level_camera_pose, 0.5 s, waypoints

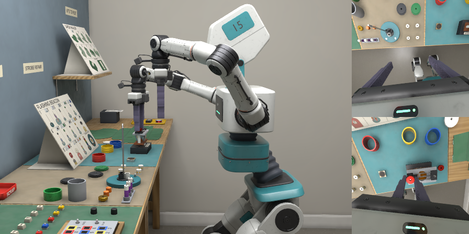R -170 355 1941, 0 100 0, 37 0 93, 29. L -58 234 1604, 0 100 0, -5 0 100, 128. Base. Camera 476, 0 15 99, 100 0 0
R457589735500600500537500593029 L486558651500600500495500600128 B500500500

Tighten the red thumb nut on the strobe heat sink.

R457589735500600500599500512001
